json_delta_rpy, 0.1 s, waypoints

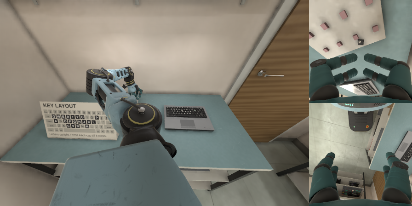R 285 -6 1236, 0 0 -100, 0 100 0, 112, tips 19 -66 131, 19 66 131, -19 66 131, -19 -66 131. L 74 715 851, 22 -17 -96, 62 79 0, 11, tips 19 14 109, 19 -14 109, -19 -14 109, -19 14 109. Base. Head 77 42. Camera 69 84 1376, 16 72 -68, 98 -22 0

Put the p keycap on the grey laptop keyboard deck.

{"right": {"position": {"x": 0.7, "y": -0.1, "z": -0.6}}, "left": {"position": {"x": 0.0, "y": 0.6, "z": -14.7}, "rotation": {"roll": 0.2, "pitch": 0.2, "yaw": -0.1}, "thumb": {"thumb_x": 0.0, "thumb_y": -0.3, "thumb_z": -0.1}, "index": {"index_x": 0.0, "index_y": 0.3, "index_z": 0.0}, "middle": {"middle_x": 0.0, "middle_y": 0.2, "middle_z": 0.1}, "ring": {"ring_x": 0.0, "ring_y": -0.1, "ring_z": -0.2}}, "base": {"forward": 0.3, "left": -0.1, "turn_left": 0.0}, "head": {"pan": -1.0, "tilt": -0.2}}
